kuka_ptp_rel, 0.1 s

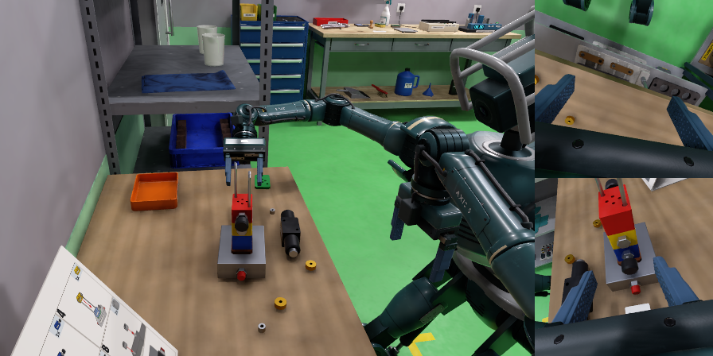R joints 100 73 -98 83 -31 69 -74, 504 -315 149, 23 83 -50, 96 -27 -1, 68. L joints 104 32 -68 124 117 -106 98, 290 94 188, 0 0 -100, 0 100 0, 110. Torso joints 253. Base. Camera 734 556 646, -28 -83 -48, -95 30 3

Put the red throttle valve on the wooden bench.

R: PTP_REL {A1 1.28, A2 -1.47, A3 0.44, A4 1.16, A5 -0.84, A6 -1.55, A7 2.67}
L: PTP_REL {A1 0.00, A2 -0.02, A3 -0.02, A4 0.06, A5 -0.02, A6 0.04, A7 0.06}
